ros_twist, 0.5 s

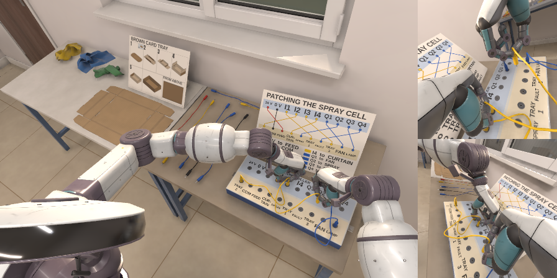R 675 -270 150, -15 12 -98, 71 70 -3, 0, tips 24 45 134, 28 65 136, 9 56 78. L 727 -144 80, -11 -3 -99, -71 71 5, 0, tips 24 -45 133, 28 -65 136, 9 -56 79. Base. Camera 165 -299 1084, 46 43 -78, 54 -83 -14

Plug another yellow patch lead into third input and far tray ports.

right_twist: {linear: {x: 0.000, y: 0.000, z: 0.000}, angular: {x: 0.00, y: 0.00, z: 0.00}}
right_gripper: {position: 0.000}
right_thumb: {thumb_x: 0.000, thumb_y: 0.000, thumb_z: 0.000}
right_index: {index_x: 0.000, index_y: 0.000, index_z: 0.000}
right_middle: {middle_x: 0.000, middle_y: 0.000, middle_z: 0.000}
left_twist: {linear: {x: 0.001, y: 0.002, z: -0.020}, angular: {x: 0.04, y: -0.05, z: 0.01}}
left_gripper: {position: 0.000}
left_thumb: {thumb_x: 0.000, thumb_y: 0.000, thumb_z: 0.000}
left_index: {index_x: 0.000, index_y: 0.000, index_z: 0.000}
left_middle: {middle_x: 0.000, middle_y: 0.000, middle_z: 0.000}
cmd_vel: {linear: {x: 0.000, y: 0.000}, angular: {z: 0.000}}
